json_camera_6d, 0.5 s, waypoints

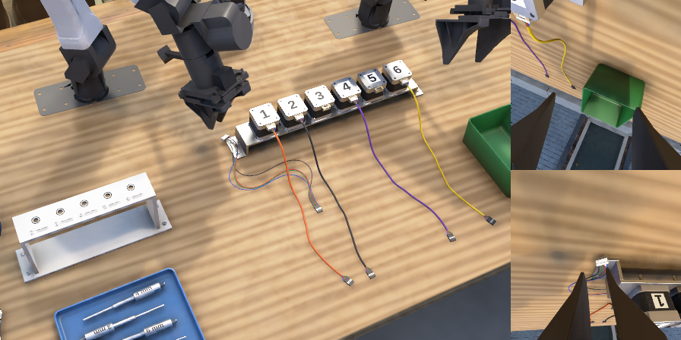R -74 -88 1182, 32 77 55, 65 -60 46, 20. L 369 -202 1198, 1 97 24, 88 -12 47, 75. Camera 961, 5 -57 -82
{"right": {"position": [-0.074, -0.088, 1.182], "rotation": [-0.687, -0.211, 0.695, 0.651, -0.603, 0.461], "gripper": 0.020}, "left": {"position": [0.369, -0.202, 1.198], "rotation": [-0.481, -0.202, 0.853, 0.877, -0.123, 0.465], "gripper": 0.075}}

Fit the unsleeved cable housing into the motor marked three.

{"right": {"position": [-0.058, -0.066, 1.193], "rotation": [-0.616, -0.143, 0.775, 0.680, -0.593, 0.431], "gripper": 0.020}, "left": {"position": [0.369, -0.202, 1.198], "rotation": [-0.481, -0.202, 0.853, 0.877, -0.123, 0.465], "gripper": 0.075}}
